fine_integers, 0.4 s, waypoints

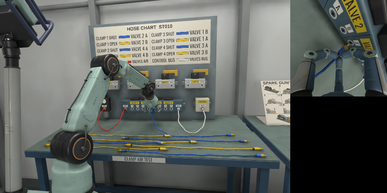R 621 -239 91, 59 -7 -81, 31 -90 30, 9, tips 0 -11 132, 15 8 130, -7 5 133. Base. Camera -706 -402 463, 97 16 -19, 15 -99 -4
62111,-23860,9089,27519,5814,8746,857,0,-1130,13202,1472,815,12988,-684,543,13276,0,0,0

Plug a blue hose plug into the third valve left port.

62978,-23879,9186,27497,5787,8725,0,0,-845,13025,1430,795,12973,-175,127,12852,-19,-8,0
